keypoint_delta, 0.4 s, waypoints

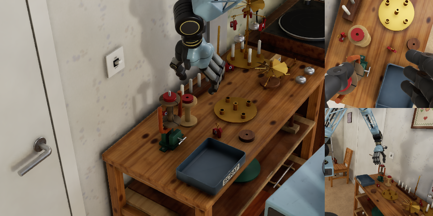R 74 958 1449, 11 94 31, 92 2 -40, 84, tips 0 -54 176, 30 52 178, 0 53 178, -30 52 178. Camera 1223, -3 59 80, 100 4 0

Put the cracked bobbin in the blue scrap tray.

R415514484493493513509491533t500500500i500500500m500500500r500500500
